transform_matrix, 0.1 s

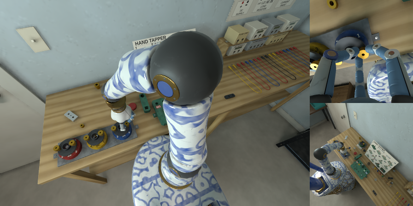R 335 151 80, 2 0 -100, -74 -67 -1, 18, tips 0 -14 144, 17 8 146, -17 3 144. Base. Head -22 55. Camera 8 124 676, 53 -21 -82, -37 -93 0
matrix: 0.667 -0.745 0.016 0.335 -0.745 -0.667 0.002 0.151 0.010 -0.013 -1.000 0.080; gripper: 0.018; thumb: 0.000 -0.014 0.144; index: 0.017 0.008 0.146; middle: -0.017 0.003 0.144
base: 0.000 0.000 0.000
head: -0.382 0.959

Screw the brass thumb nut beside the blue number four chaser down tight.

matrix: 0.680 -0.733 0.005 0.333 -0.733 -0.680 -0.003 0.150 0.006 -0.001 -1.000 0.082; thumb: 0.000 -0.015 0.144; index: 0.018 0.009 0.146; middle: -0.018 0.003 0.144
